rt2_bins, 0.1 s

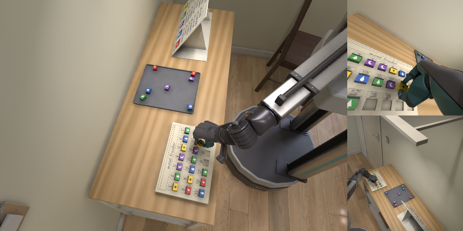R 484 441 73, 0 -1 -100, 95 -30 0, 0, tips 15 33 121, 16 63 122, 7 32 70, -8 29 64, -17 31 57. Base. Camera 496 779 855, 14 -47 -87, -95 -31 1

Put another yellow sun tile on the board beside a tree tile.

0 122 136 127 128 128 142 255 128 128 128 128 128 128 128 128 128 128 128 128 128 128 128 128 128 128
